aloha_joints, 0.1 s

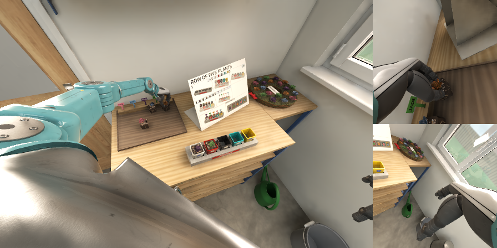R joints 25 50 -16 144 35 -113 61, 370 -291 293, 0 0 -100, 95 -31 0, 96, tips 15 -12 123, 21 106 124, 4 106 125. L joints 56 48 -74 42 99 -29 -24, 561 491 63, 0 0 -100, -100 7 0, 20, tips 15 -25 125, 21 -58 126, 4 -61 125. Torso joints 464. Base. Head 32 52. Camera 90 40 655, 53 33 -78, 53 -85 0
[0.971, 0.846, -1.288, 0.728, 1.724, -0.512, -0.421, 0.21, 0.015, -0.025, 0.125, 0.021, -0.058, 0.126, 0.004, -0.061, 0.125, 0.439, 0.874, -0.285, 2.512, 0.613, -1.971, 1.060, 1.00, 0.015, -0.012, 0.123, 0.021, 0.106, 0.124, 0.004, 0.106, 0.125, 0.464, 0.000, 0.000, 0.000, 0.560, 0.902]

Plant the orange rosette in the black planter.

[0.971, 0.846, -1.288, 0.728, 1.724, -0.512, -0.421, 0.00, 0.016, -0.036, 0.123, 0.020, -0.054, 0.124, 0.004, -0.058, 0.124, 0.438, 0.874, -0.285, 2.512, 0.613, -1.970, 1.060, 1.00, 0.015, -0.012, 0.123, 0.021, 0.106, 0.124, 0.004, 0.106, 0.125, 0.464, 0.000, 0.000, 0.000, 0.559, 0.902]
